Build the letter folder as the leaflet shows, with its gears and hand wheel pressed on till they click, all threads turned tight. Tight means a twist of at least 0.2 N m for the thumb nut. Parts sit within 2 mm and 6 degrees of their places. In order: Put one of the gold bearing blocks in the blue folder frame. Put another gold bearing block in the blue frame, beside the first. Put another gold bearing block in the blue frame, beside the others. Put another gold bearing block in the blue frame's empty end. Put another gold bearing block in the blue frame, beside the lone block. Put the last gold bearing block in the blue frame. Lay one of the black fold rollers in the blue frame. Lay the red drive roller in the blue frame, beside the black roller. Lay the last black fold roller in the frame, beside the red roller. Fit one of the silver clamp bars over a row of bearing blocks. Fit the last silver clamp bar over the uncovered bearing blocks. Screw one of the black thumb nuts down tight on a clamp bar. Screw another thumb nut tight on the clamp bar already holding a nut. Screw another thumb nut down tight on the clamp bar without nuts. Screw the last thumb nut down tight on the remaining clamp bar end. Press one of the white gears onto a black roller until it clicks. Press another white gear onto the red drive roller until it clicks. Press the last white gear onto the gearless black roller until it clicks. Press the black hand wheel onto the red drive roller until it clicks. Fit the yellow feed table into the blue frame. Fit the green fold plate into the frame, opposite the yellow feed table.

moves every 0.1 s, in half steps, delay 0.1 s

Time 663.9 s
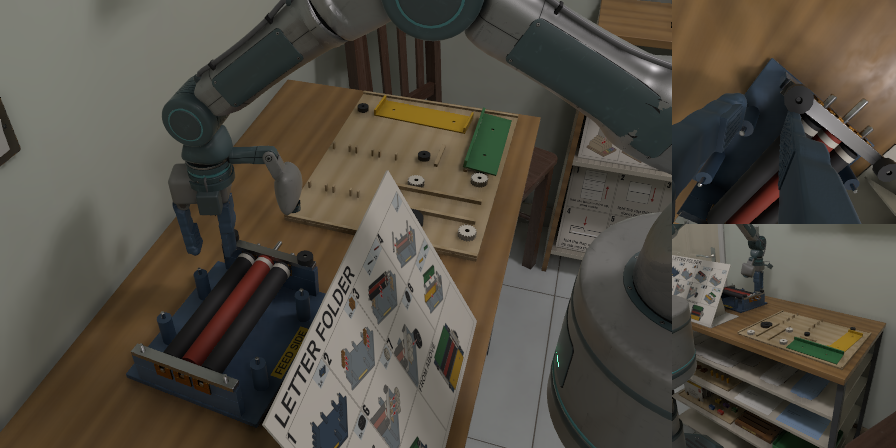C540 R448680447501600500600499496038e525563422

R484496543
R496496544
R510496542
R523496539
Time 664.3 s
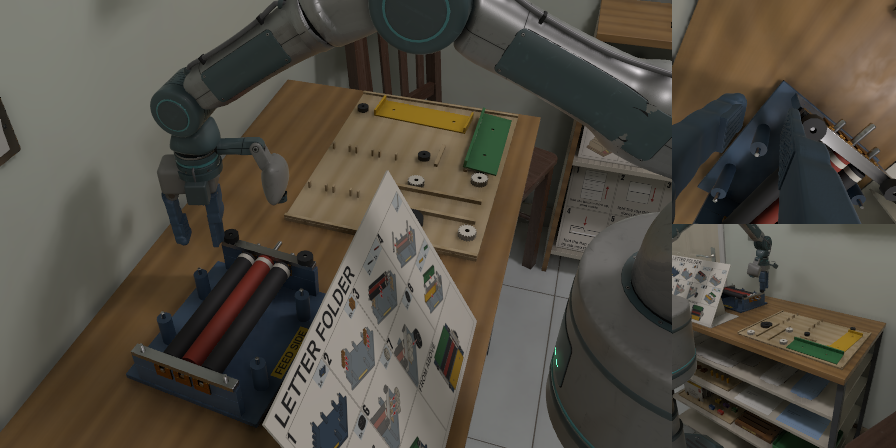C540 R443680454500600500600500496038e523569426

R539496533
R545496518
R544496508
R540496495
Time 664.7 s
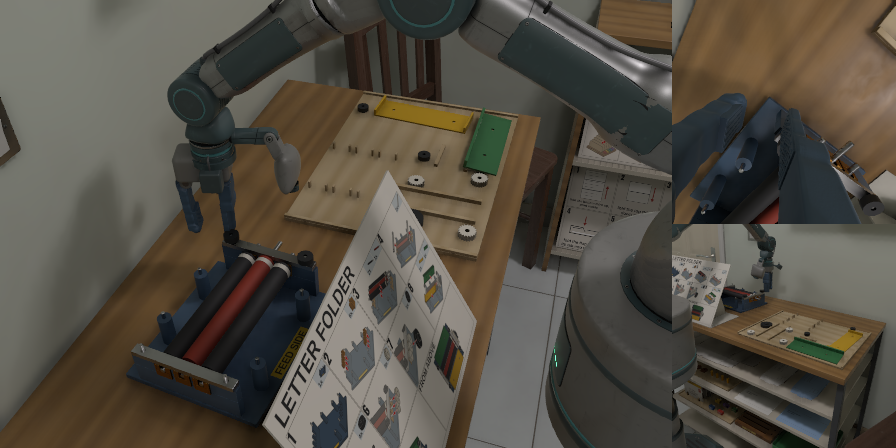C540 R450680460499600500600501496038e526565429

R525496483
R513496479
R507498466
R500498446
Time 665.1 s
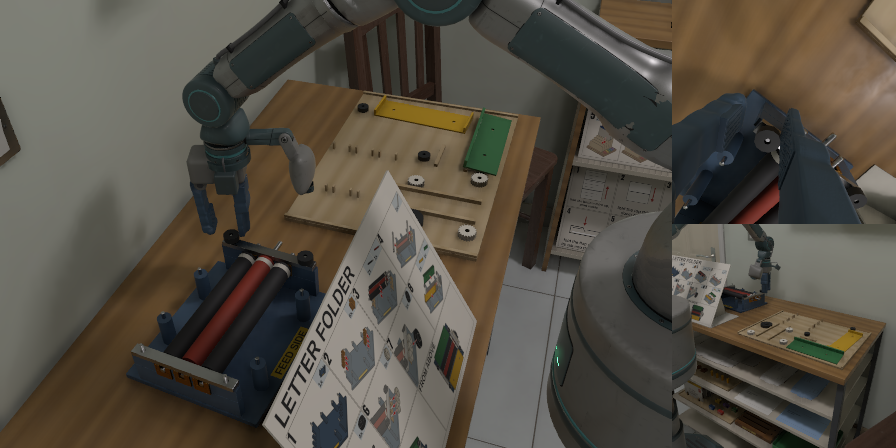C540 R454680458500600500600500496038e527562428

R502496446
R507496470
R510498500500500492500
R509500520499500474500
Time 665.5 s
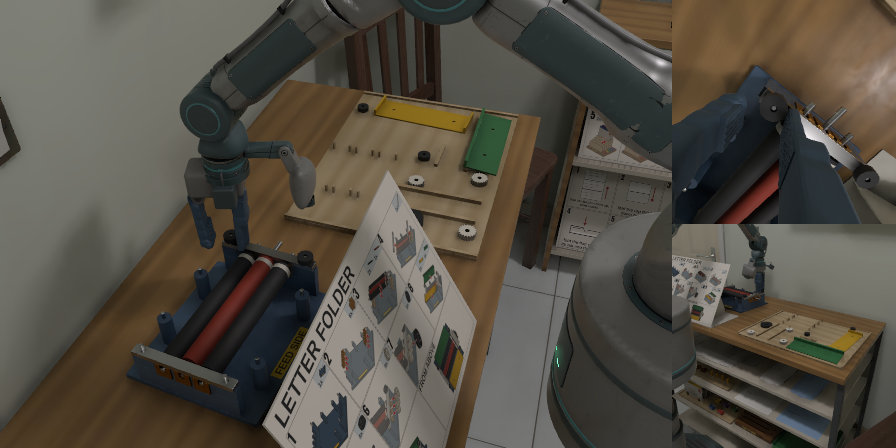C540 R454680450500600500600500496038e527560424

R503500522499500470500
R501500512499500480500
hold
R506496498
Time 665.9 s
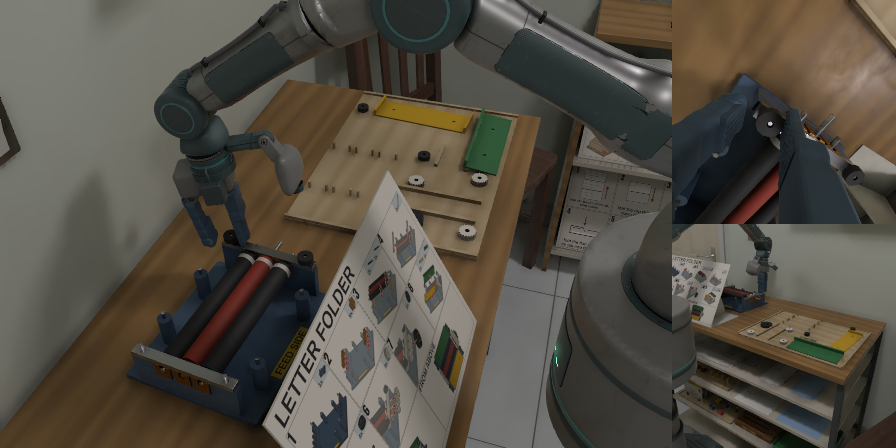C540 R455680453516599499599484496038e523569426

hold
R502498500500500502463
hold
R502498500500500500500
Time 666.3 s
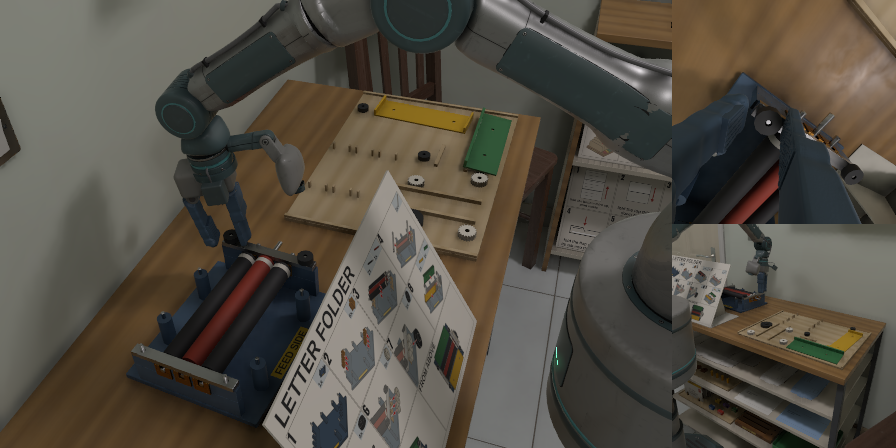C540 R455681453515599500599485496029e523568426

hold
R506496498500508500500
R506496494500548500500
R503496488500592500500
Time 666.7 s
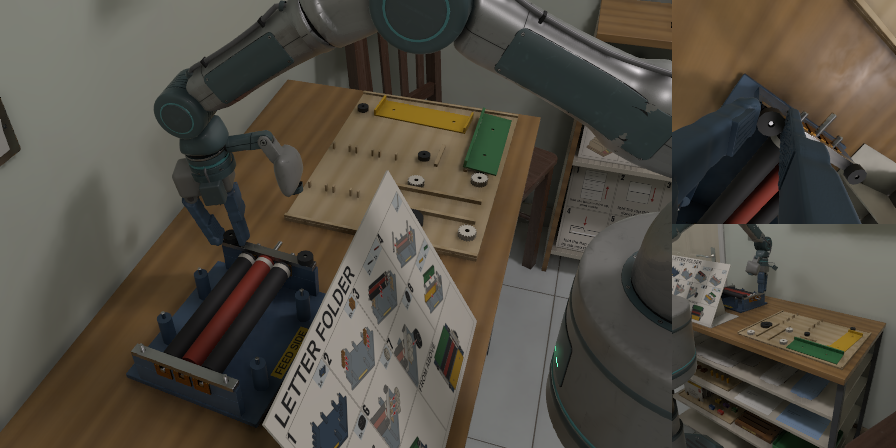C540 R454681453515599498598485485025e523569426

R501496485500616502500
R497496486501622502500
R495496489498622501500
R493496490499622501500
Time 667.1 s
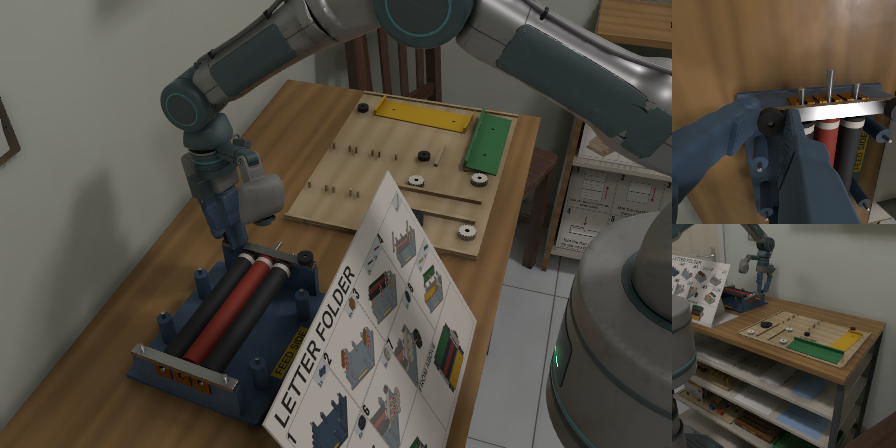C540 R453681450508599488555485418025e524568428

R493496493499622502500
R491496497500624500500
R490496499500624500500
R488496501500624502500
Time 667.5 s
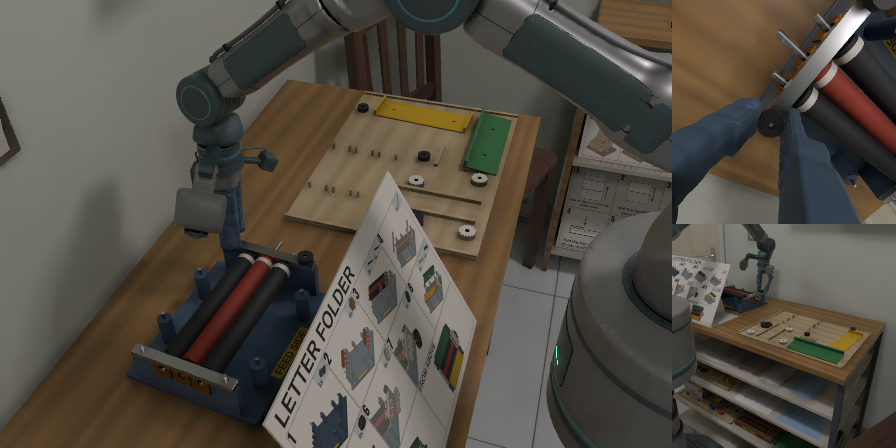C540 R450680450496599486475485404024e527564429

R489496505499624502500
R490496507499624503500
R493496511500624503500
R497498513500616503500
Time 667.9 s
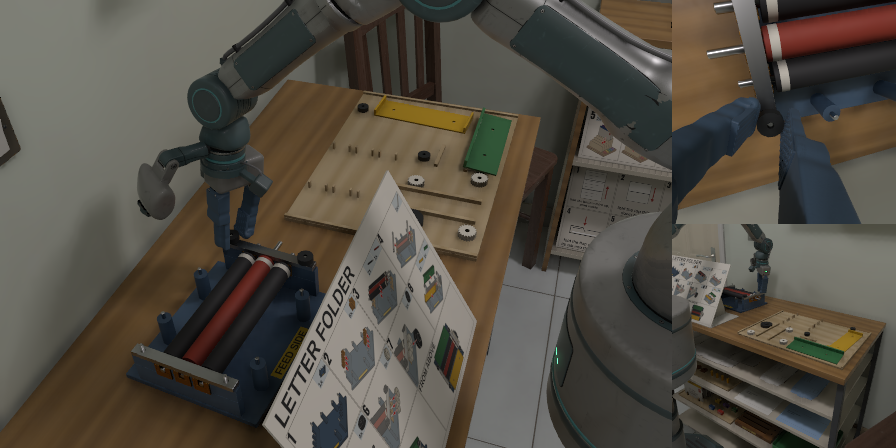C540 R448680451486599493412485455026e528560427

R499498511501576503500
R502498507500534502500
hold
hold
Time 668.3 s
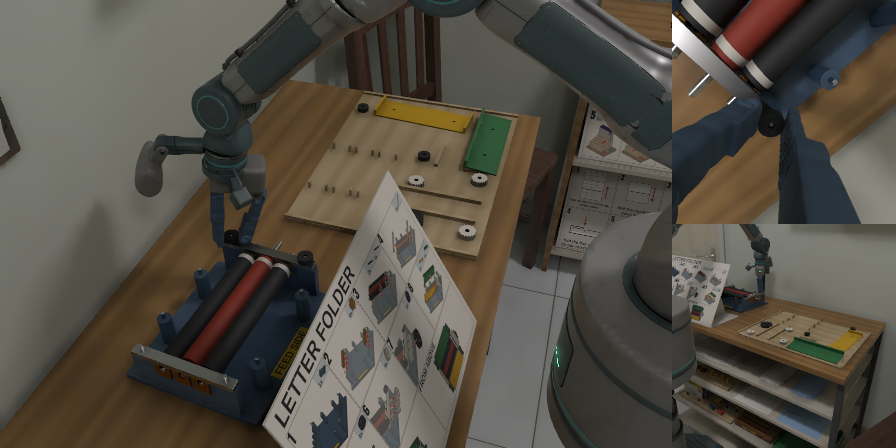C540 R447680453484599498402484488023e529559427

R503498506502544500500
R503498512502592500500
R508498514500618500500
R511498512500618502500
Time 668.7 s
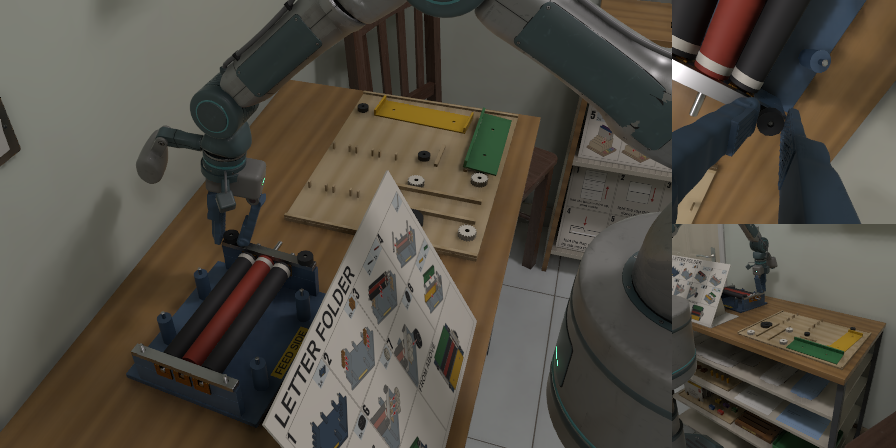C540 R447680455485599506408484536026e529558425

R510500509501584502500
R508500504501540502500
hold
hold
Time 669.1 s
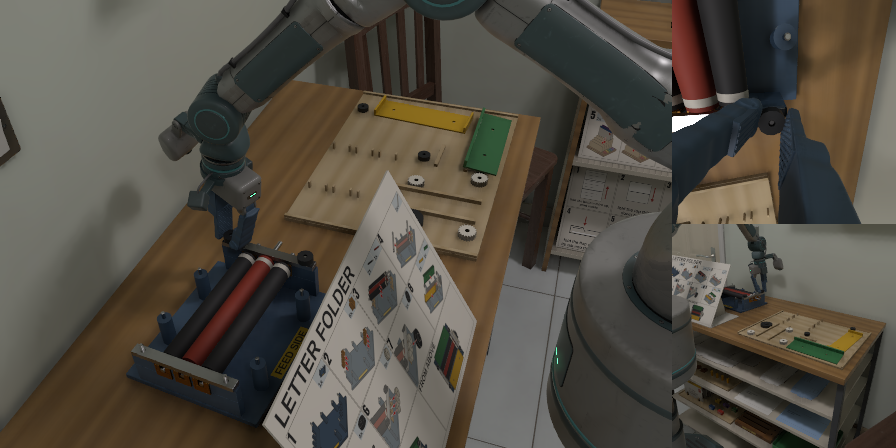C540 R448680456488599511428484567023e528558424

R503500500501500499511
hold
hold
hold
R504496499
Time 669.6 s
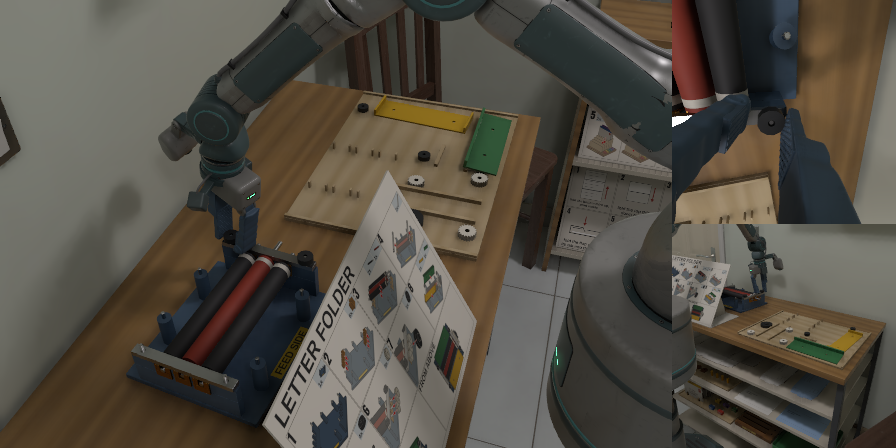C540 R448680456488599511428484567034e528559424

R503490500
R501482501
R500468500
R500460500
R500468500
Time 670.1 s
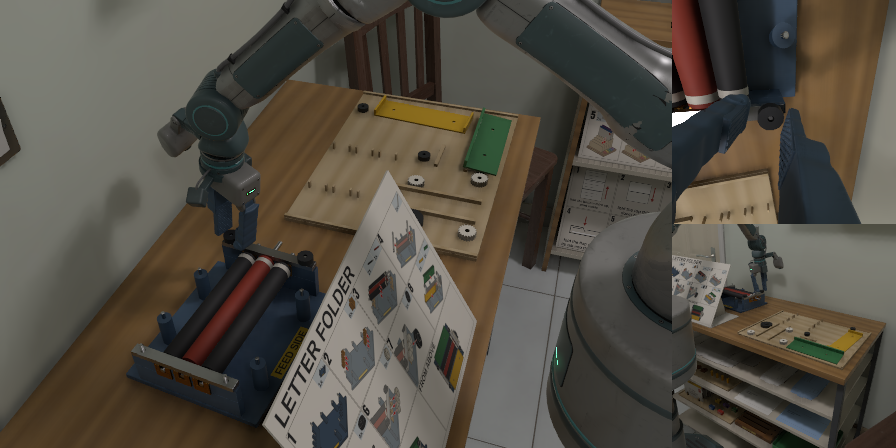C540 R448677456488599511428484567034e529556423

hold
hold
hold
hold
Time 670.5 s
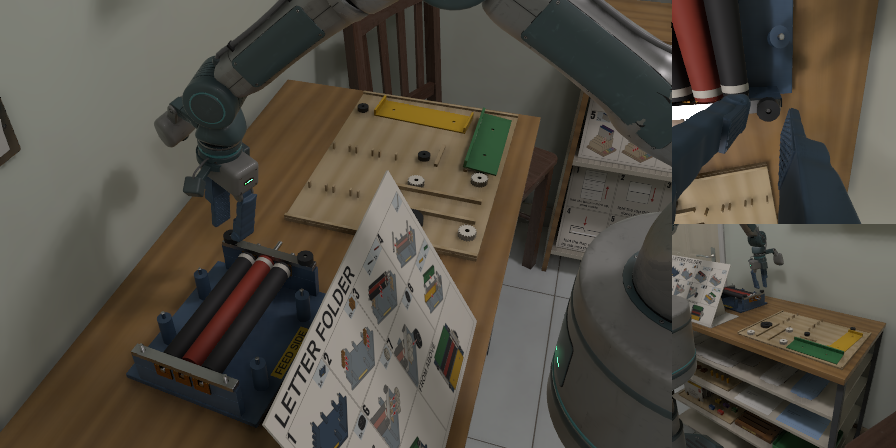C540 R448674456488599511428484567034e530556423

R521492513499490499497
R541488530500476497500
R569492553499460496500
R588504567500448494500
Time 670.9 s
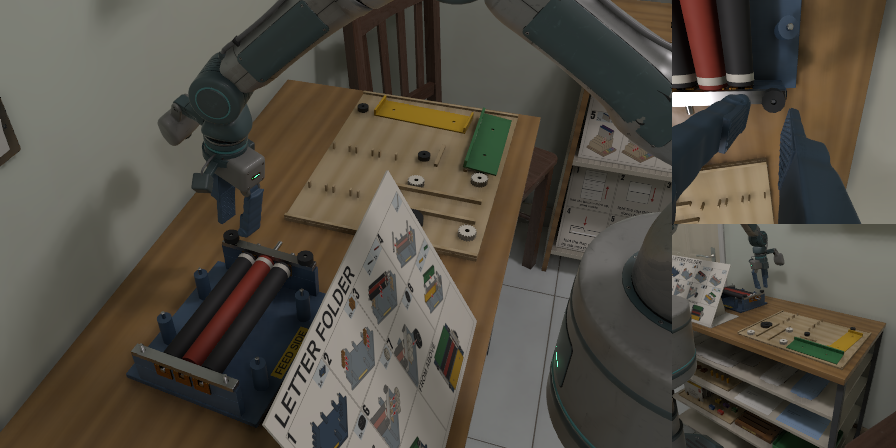C540 R451673459488599510423485562033e532554425

R602514579500440493500
R605516582500436493500
R607516584501434493500
R609516582500434492500
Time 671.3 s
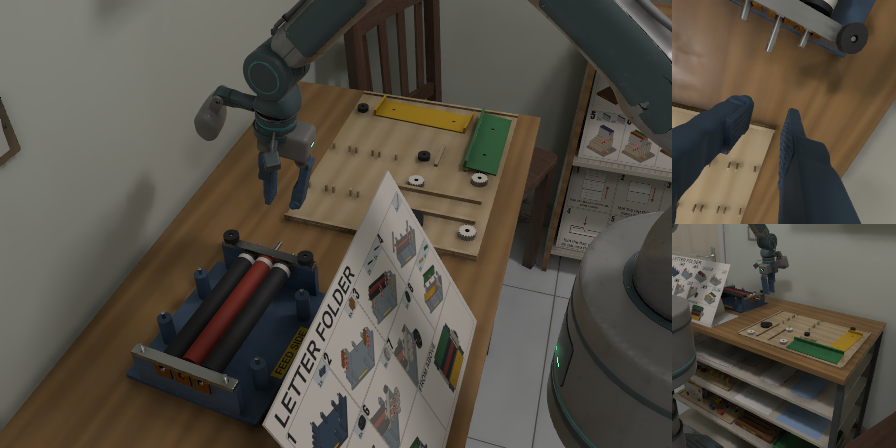C540 R473676476489599505403488521031e543548437

R606516583501436492500
R607516582500436494500
R608516582500434496500
R608516582499434496500
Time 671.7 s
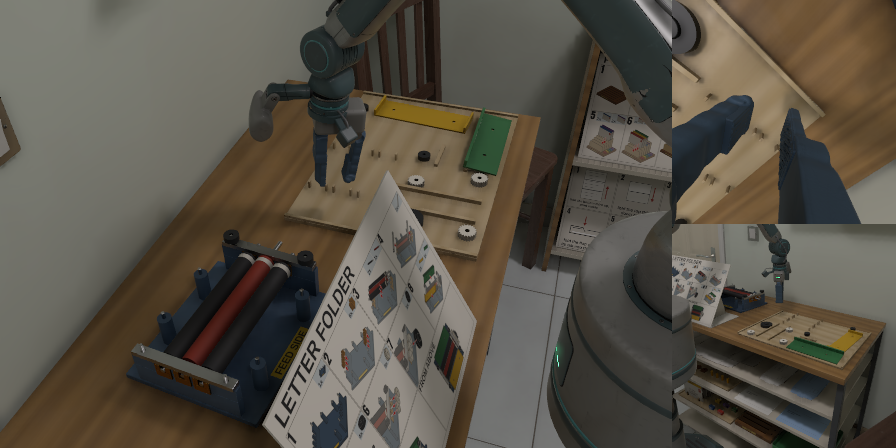C540 R494680493491600501403492476031e552548449

R607516582499434496500
R607516581500434496500
R605516581499434497500
R605518580498436496500
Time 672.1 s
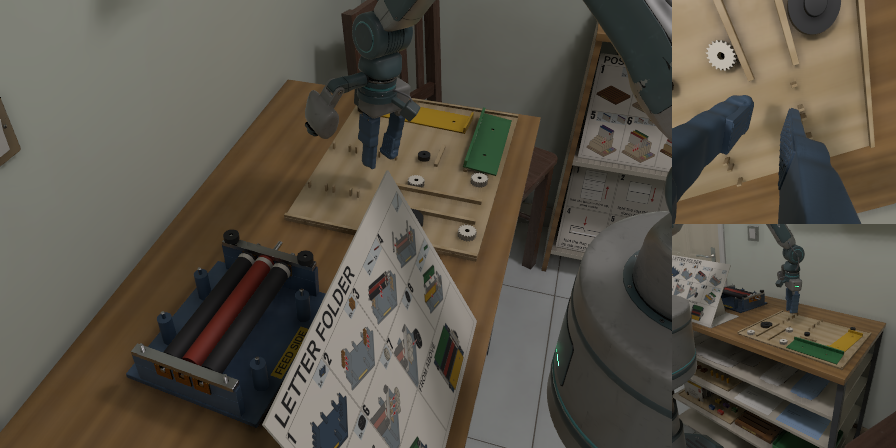C540 R513683508493600497421493440031e559550458

R597518575498440496500
R586518564500448497500
R562520545501462497500
R541522528499476498500
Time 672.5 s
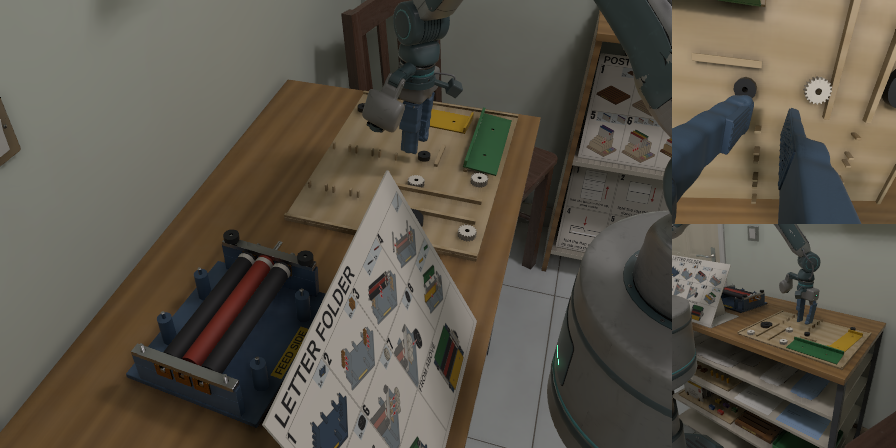C540 R532687524496600494452493412031e568556469

R517514512499488498500
R506504504502496499500
hold
hold
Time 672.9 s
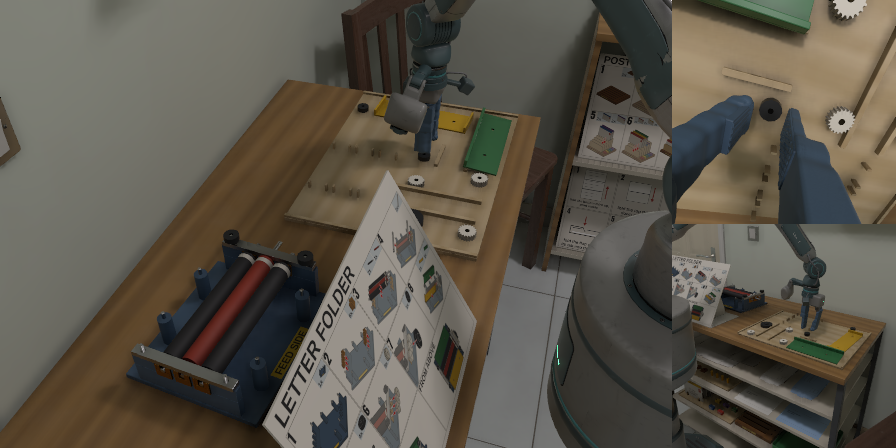C540 R538691528497600493463492408031e570559472

hold
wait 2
R500496496
hold
hold
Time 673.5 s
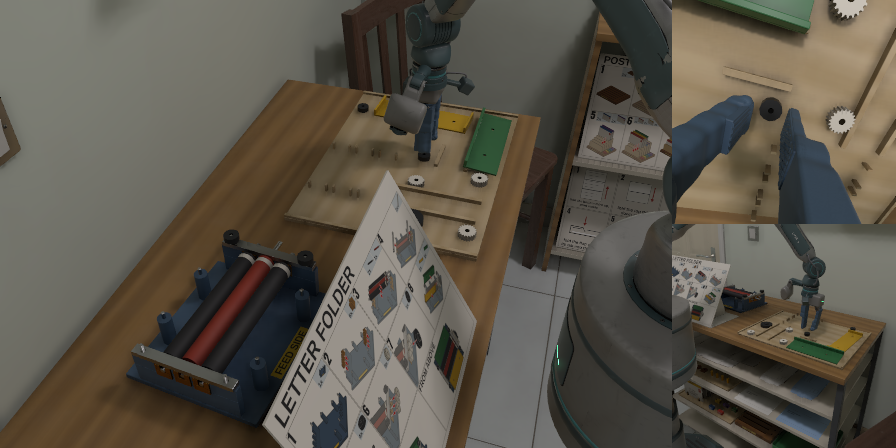C540 R538690528497600493462493408031e570559472

hold
R501514497
R499532498
R498540496
